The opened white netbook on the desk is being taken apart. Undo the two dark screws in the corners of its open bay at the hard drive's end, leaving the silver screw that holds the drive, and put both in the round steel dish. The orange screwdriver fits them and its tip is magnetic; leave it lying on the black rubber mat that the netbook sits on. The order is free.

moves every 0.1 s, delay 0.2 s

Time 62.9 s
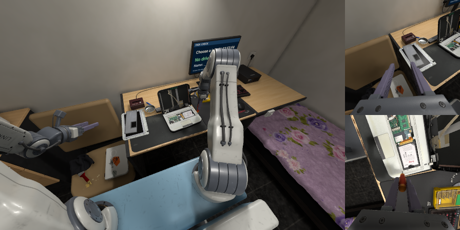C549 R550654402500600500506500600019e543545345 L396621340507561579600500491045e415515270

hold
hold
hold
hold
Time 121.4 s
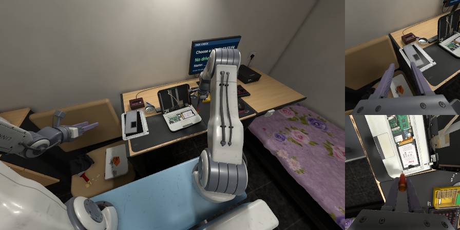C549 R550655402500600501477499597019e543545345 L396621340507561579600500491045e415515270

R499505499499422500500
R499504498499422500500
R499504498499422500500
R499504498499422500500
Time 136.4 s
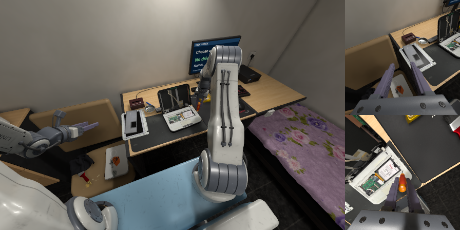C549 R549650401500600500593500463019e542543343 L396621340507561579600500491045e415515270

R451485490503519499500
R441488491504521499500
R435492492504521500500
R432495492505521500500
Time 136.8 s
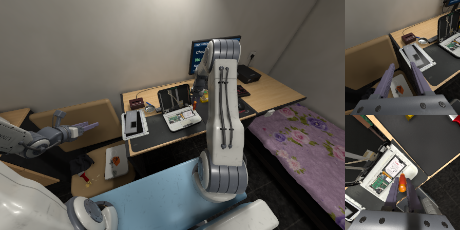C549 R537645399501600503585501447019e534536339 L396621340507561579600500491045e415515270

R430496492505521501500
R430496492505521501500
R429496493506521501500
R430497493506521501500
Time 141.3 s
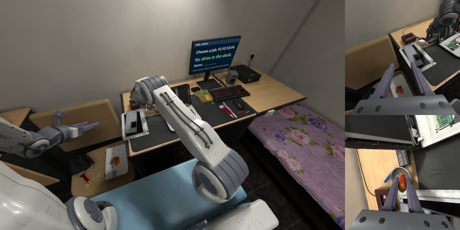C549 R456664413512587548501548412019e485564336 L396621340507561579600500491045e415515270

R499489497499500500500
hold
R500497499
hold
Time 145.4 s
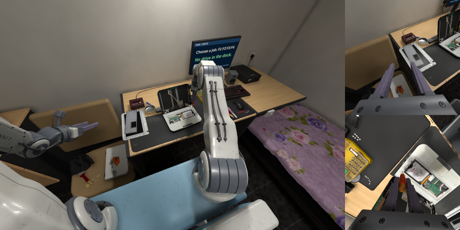C549 R542653420500600500446500416019e538563352 L396621340507561579600500491045e415515270

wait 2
R500501500
R500503500
R499504501
R499505501
R499504501
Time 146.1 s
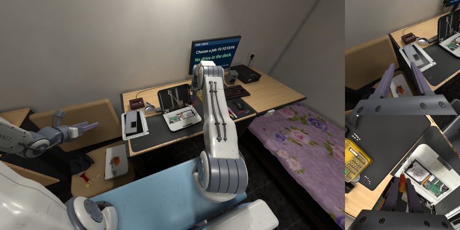C549 R542654420500600500446500416019e538563352 L396621340507561579600500491045e415515270

R500504500
R500505499
R500506498
R500505498
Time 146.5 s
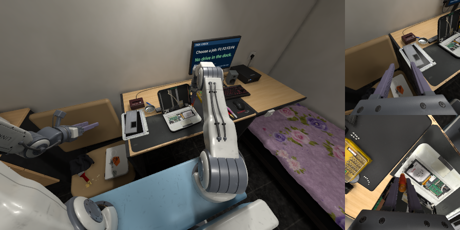C549 R542655421500600500446500416019e538564353 L396621340507561579600500491045e415515270

R500505498
hold
hold
hold
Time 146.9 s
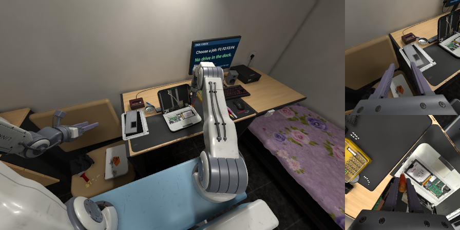C549 R542656421500600501446501416019e538564353 L396621340507561579600500491045e415515270

R500505498499492500500
R500505498499484500500
R500505498499476500500
R500505498499473500500
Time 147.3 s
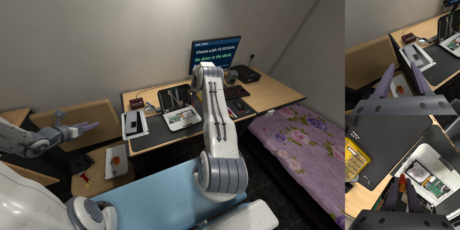C549 R542656421500600501451501413019e538564353 L396621340507561579600500491045e415515270

R500505498499472500500
R500505498499470500500
R500505498499461500500
R500505498499450500500
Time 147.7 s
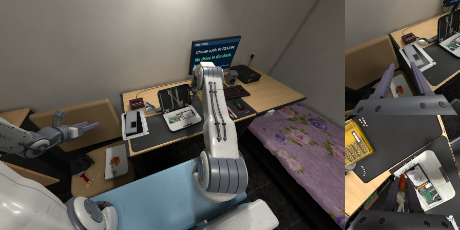C549 R542656421500600501473501404019e538564353 L396621340507561579600500491045e415515270

R500505498499441500500
R500505498499436500500
R500505498500434500500
R500505498500434500500
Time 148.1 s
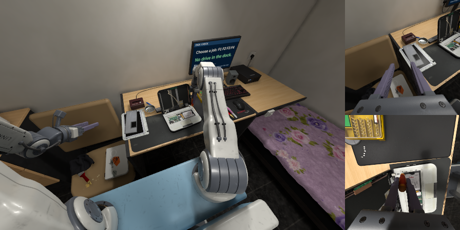C549 R542656420500600500524500403019e538564353 L396621340507561579600500491045e415515270

R500505498500434500500
R500504498499437500500
R500499500499453500500
R500495501499475500500
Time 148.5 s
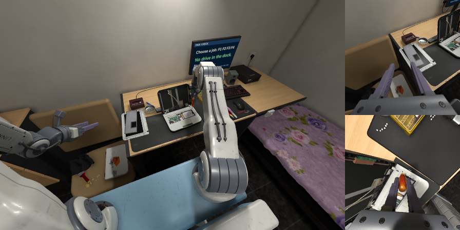C549 R542656420500600501581500441019e538563352 L396621340507561579600500491045e415515270

R500494501500510501500
R500494501500540501500
R500496501500561500500
R500499501500571500500
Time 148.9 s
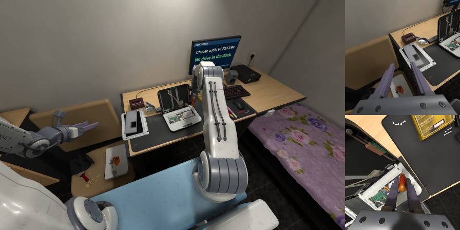C549 R542655420500600500592500460019e538563352 L396621340507561579600500491045e415515270

R500501501500574500500
R500501500500576500500
R500501500500576500500
R500501500500576500500
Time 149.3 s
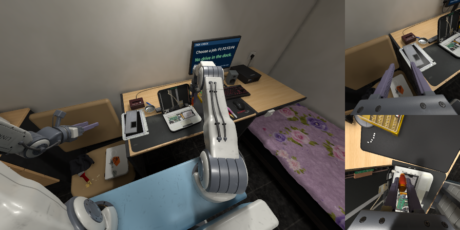C549 R542654421500600500541500409019e538563352 L396621340507561579600500491045e415515270

R500501500500576500500
R500501500500576500500
R501500500499576500500
R501500500499576500500
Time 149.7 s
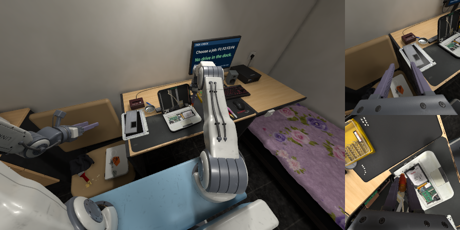C549 R542655421500600500462500407019e538563352 L396621340507561579600500491045e415515270

R501500500500576500500
R501500500500577500500
R500499500500577500500
R500499500500577500500
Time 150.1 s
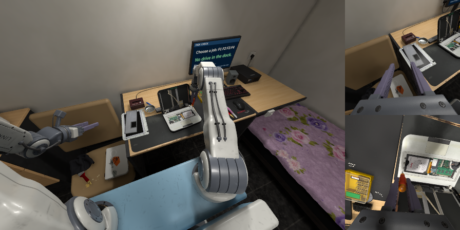C549 R542655421500600500407500464019e538564353 L396621340507561579600500491045e415515270

R500500500500576500500
R500500500500576500500
R500500500500576500500
R501500499500576500500
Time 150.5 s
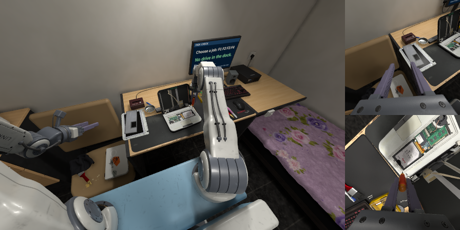C549 R542655421500600500410500544019e538564352 L396621340507561579600500491045e415515270

R501500499500576500500
R500500499500576500500
R500501499500576500500
R499502499500573500500
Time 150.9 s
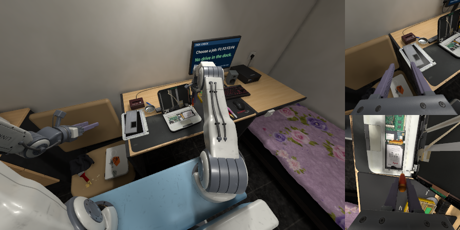C549 R543655420500600500470500595019e539564352 L396621340507561579600500491045e415515270

R500504499500554500500
R500506498500532500500
R500506498
hold
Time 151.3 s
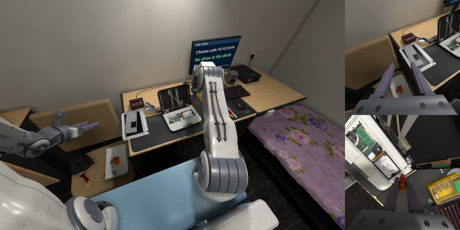C549 R542656420500600500542500591019e539564352 L396621340507561579600500491045e415515270

R500505499
hold
hold
hold
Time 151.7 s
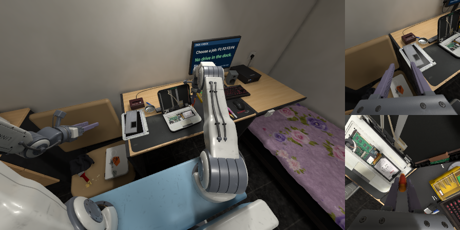C549 R542656420500600501546500589019e539563352 L396621340507561579600500491045e415515270

hold
R500500500
R501497501
hold
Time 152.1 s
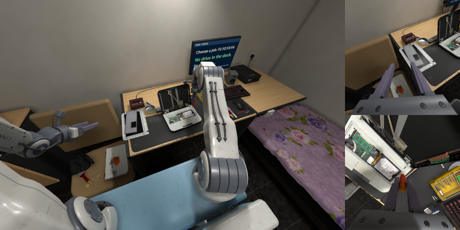C549 R542656420500600501546500589019e539563352 L396621340507561579600500491045e415515270

R501499501
R500503500
R500506499
R500505498
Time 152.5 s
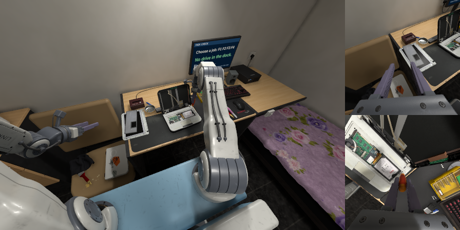C549 R543655420500600500546500589019e539563352 L396621340507561579600500491045e415515270

R500505498
hold
hold
hold
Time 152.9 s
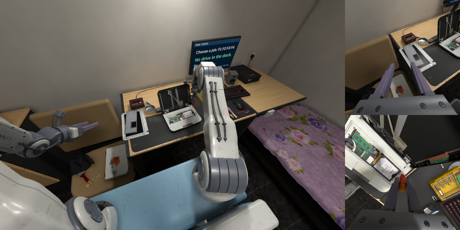C549 R543656420500600501546499589019e539563352 L396621340507561579600500491045e415515270

hold
R500505499499477500500
R499504499499455500500
R499504499499435500500
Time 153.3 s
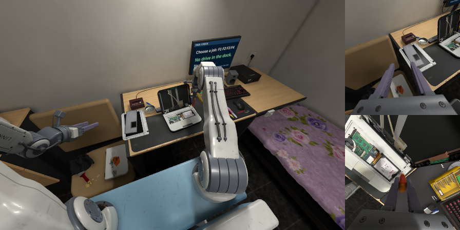C549 R543656420500600501543499590019e539563352 L396621340507561579600500491045e415515270

R499504499499427500500
R499504499499424500500
R499504499499423500500
R499504499499423500500
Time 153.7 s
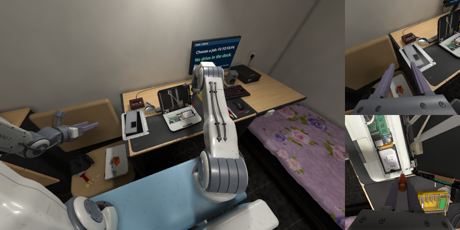C549 R543656420500600501483500599019e539564353 L396621340507561579600500491045e415515270

R499504498499423500500
R499504498499423500500
R499504498499423500500
R499504498499423500500
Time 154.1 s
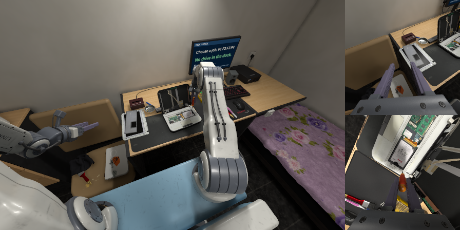C549 R542656421501600501412500547019e538564353 L396621340507561579600500491045e415515270

R499504498499423500500
R499504498499423500500
R499504498499423500500
R500504498499423500500
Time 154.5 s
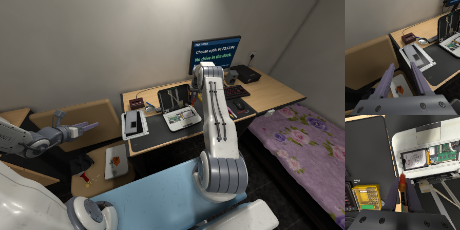C549 R542656421500600501402501478019e538563352 L396621340507561579600500491045e415515270

R500504498499423500500
R500504498499423500500
R500504498499423500500
R500504498499423500500
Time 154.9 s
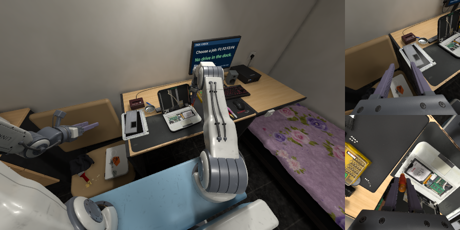C549 R542656421500600501449501414019e538563352 L396621340507561579600500491045e415515270

R500504498499423500500
R500504498499423500500
R500504498500423500500
R500504498500423500500
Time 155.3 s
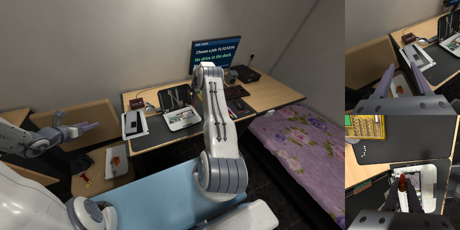C549 R542656420500600500527501404019e538564353 L396621340507561579600500491045e415515270

R500503498500426500500
R500499499500445500500
R500495501499471500500
R500494501500508500500
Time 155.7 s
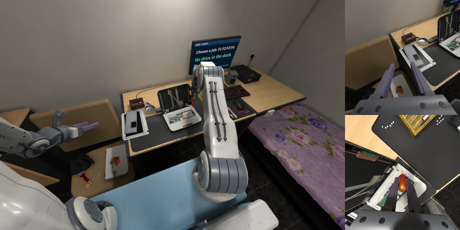C549 R542656420500600500588500452019e538563352 L396621340507561579600500491045e415515270

R500494502500539500500
R500497501500561500500
R500499501500571500500
R500501500500575500500
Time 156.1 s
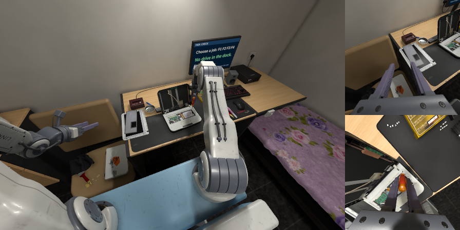C549 R542654420500600500585500447019e538563352 L396621340507561579600500491045e415515270

R500501500500576500500
R500501500500576500500
R500501501500576500500
R500501501499576500500
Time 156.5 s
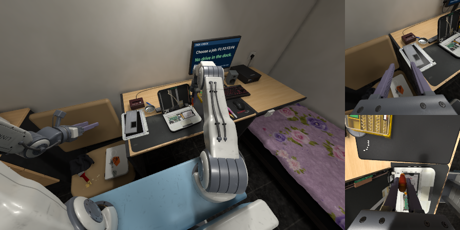C549 R542654421500600500521500402019e538563352 L396621340507561579600500491045e415515270

R500500501499576500500
R501500500499576500500
R501500500500576499500
R501500500500576499500
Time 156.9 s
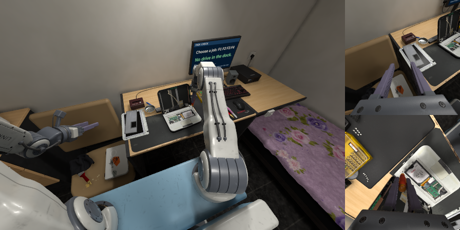C549 R542655421500600500436500423019e538564353 L396621340507561579600500491045e415515270

R501500500500576500500
R500500500500576500500
R501500500500576500500
R500500500500577500500
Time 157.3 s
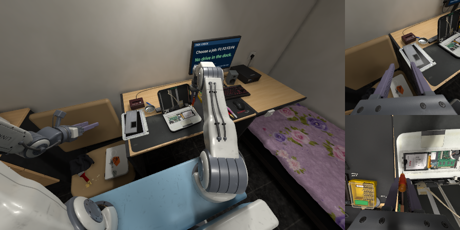C549 R542655421500600500401500484019e538564353 L396621340507561579600500491045e415515270

R500500499500577500500
R500500499500577500500
R500499499500576500500
R501500500500576500500
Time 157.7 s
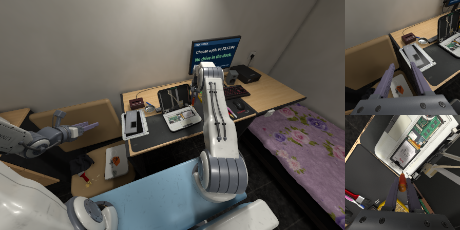C549 R543655421500600500421500561019e539564353 L396621340507561579600500491045e415515270

R500500500500576499500
R500501500500576499500
R500502499500572499500
R500504498500554500500
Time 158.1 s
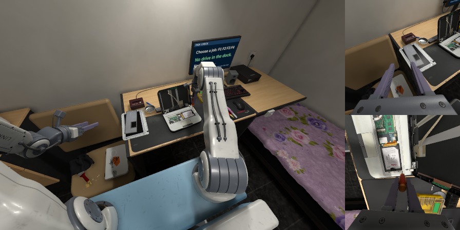C549 R543655421500600500500500600019e539564353 L396621340507561579600500491045e415515270

R500506498
R500506498
hold
hold
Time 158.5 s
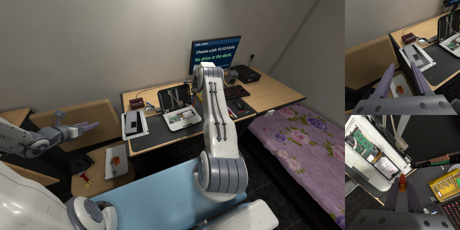C549 R543656420500600500545500590019e539564353 L396621340507561579600500491045e415515270

R500505498500500500500
hold
hold
hold
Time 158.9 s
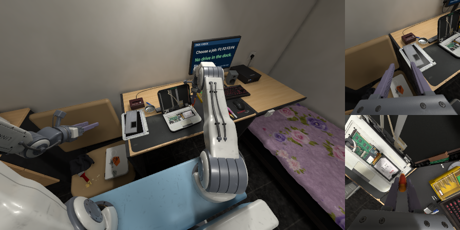C549 R543656420500600500546500589019e539564353 L396621340507561579600500491045e415515270

hold
R499505499499477500500
R499504499499454500500
R499504499499435500500
